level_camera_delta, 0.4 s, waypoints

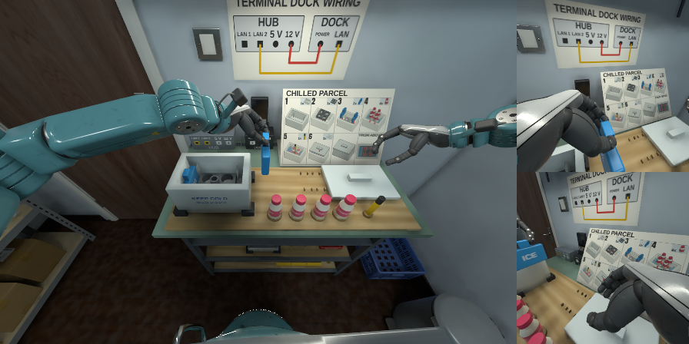R 364 333 379, -65 74 -18, -26 0 96, 40, tips 15 20 124, 21 74 125, 4 74 125. L 16 272 382, 68 73 1, 1 0 -100, 26, tips 15 -27 124, 21 -68 125, 4 -69 125. Base. Head -3 47. Camera 523, 0 73 68, 100 0 0

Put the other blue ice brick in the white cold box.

R500500500500500500500t500500500i500501500m500500500 L427496486499501500485t503477493i499517495m500507498 B500500500 E500500
